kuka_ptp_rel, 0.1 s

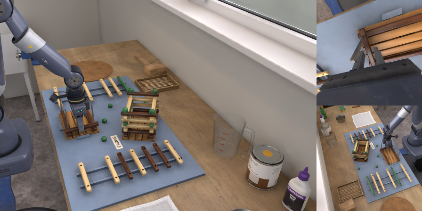R joints 4 22 117 0 40 -4, 374 -21 56, 0 0 -100, 0 100 0, 30. Torso joints 531. Base. Camera 237 -1071 794, 36 77 -53, 91 -41 2

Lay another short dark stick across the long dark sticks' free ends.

PTP_REL {A1 0.91, A2 -1.82, A3 -0.77, A4 -0.06, A5 2.19, A6 -2.86}
GRIP(39.9)
